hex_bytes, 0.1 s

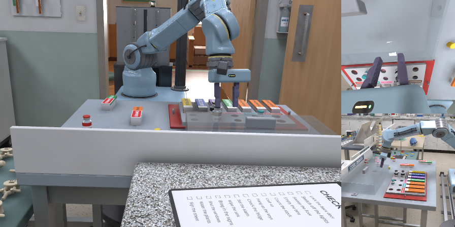R 137 226 832, 3 97 -23, -99 0 -13, 36. Base. Camera 1189, 1 30 95, 100 -3 0

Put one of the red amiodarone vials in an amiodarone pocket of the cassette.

8938FE8287F885F80B7F5800800800
